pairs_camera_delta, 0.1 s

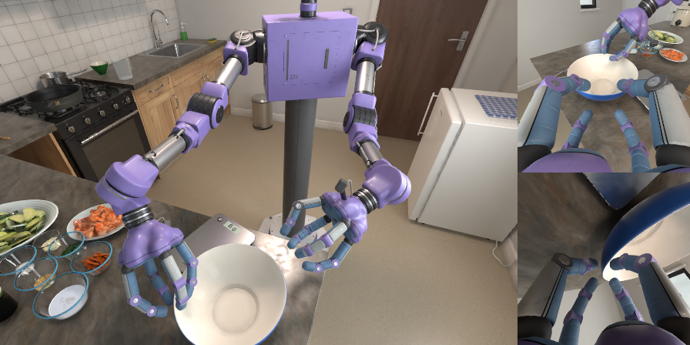R -183 275 580, 37 93 6, 64 -21 -74, 38, tips 0 -29 178, 29 0 177, 0 29 177, -29 0 177. L 92 175 632, -84 54 -10, -55 -84 2, 74, tips 0 47 179, 46 0 179, 0 -46 179, -46 0 179. Camera 1579, -4 -79 -61

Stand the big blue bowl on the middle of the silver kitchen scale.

R: position x=+6 y=+14 z=+8 rotation rx=-0.1 ry=+0.0 rz=+0.1 grip=-2 thumb thumb_x=+0 thumb_y=+2 thumb_z=+1 index index_x=-1 index_y=+0 index_z=+2 middle middle_x=+0 middle_y=-1 middle_z=+2 ring ring_x=+2 ring_y=+0 ring_z=+2 | L: position x=+0 y=+0 z=+0 grip=+1 thumb thumb_x=+0 thumb_y=+0 thumb_z=+0 index index_x=+0 index_y=+0 index_z=+0 middle middle_x=+0 middle_y=+0 middle_z=+0 ring ring_x=+0 ring_y=+0 ring_z=+0
